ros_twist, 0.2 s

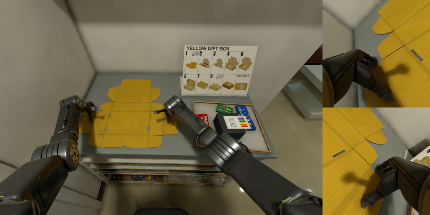R 620 -33 777, -9 -1 -100, 99 7 -9, 61, tips 13 -11 103, 13 89 104, 5 37 62, -8 34 56, -17 32 51. L 626 395 777, -9 -1 -100, -99 -12 9, 61, tips 13 11 103, 13 -89 104, 5 -37 62, -8 -34 55, -18 -33 50. Base. Camera 131 2 1455, 63 0 -78, 0 -100 0

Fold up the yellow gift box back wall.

right_twist: {linear: {x: -0.003, y: 0.003, z: -0.013}, angular: {x: 0.00, y: 0.00, z: 0.00}}
right_gripper: {position: 0.061}
right_thumb: {thumb_x: 0.000, thumb_y: 0.000, thumb_z: 0.000}
right_index: {index_x: 0.000, index_y: 0.000, index_z: 0.000}
right_middle: {middle_x: 0.000, middle_y: 0.000, middle_z: 0.000}
right_ring: {ring_x: 0.000, ring_y: 0.000, ring_z: 0.000}
right_little: {little_x: 0.000, little_y: 0.000, little_z: 0.000}
left_twist: {linear: {x: 0.002, y: 0.000, z: -0.013}, angular: {x: 0.00, y: 0.00, z: 0.00}}
left_gripper: {position: 0.061}
left_thumb: {thumb_x: 0.000, thumb_y: 0.000, thumb_z: 0.000}
left_index: {index_x: 0.000, index_y: 0.000, index_z: 0.000}
left_middle: {middle_x: 0.000, middle_y: 0.000, middle_z: 0.000}
left_ring: {ring_x: 0.000, ring_y: 0.000, ring_z: 0.000}
left_little: {little_x: 0.000, little_y: 0.000, little_z: 0.000}
cmd_vel: {linear: {x: 0.000, y: 0.000}, angular: {z: 0.00}}
